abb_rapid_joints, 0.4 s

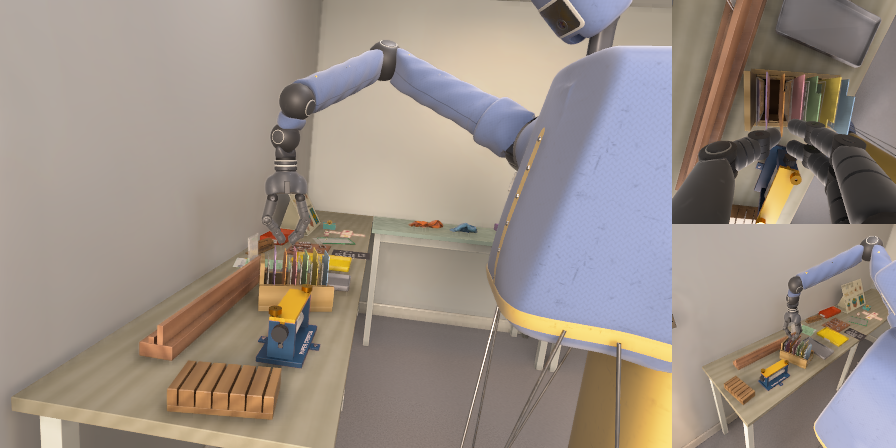R joints 122 25 -126 112 -63 23 -35, 690 -114 206, -7 -4 -100, -89 -45 8, 7, tips 0 -16 177, 15 14 178, -15 14 178. Torso joints 706. Camera 299 844 428, 25 -95 -17, -96 -27 9
MoveAbsJ [122.2,24.7,-126.1,111.9,-63.0,22.8,-34.7], vmax, fine, tool0;
g_MoveTo 7.3;
Set_thumb [0.0,-15.8,176.6];
Set_index [15.2,14.0,178.2];
Set_middle [-15.2,14.2,177.8];
Set_torso [705.8];

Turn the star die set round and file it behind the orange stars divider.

MoveAbsJ [121.5,26.2,-126.3,109.4,-64.8,22.1,-48.2], vmax, fine, tool0;
g_MoveTo 42.5;
Set_thumb [0.0,-36.5,176.6];
Set_index [15.2,35.6,178.2];
Set_middle [-15.2,35.6,177.8];
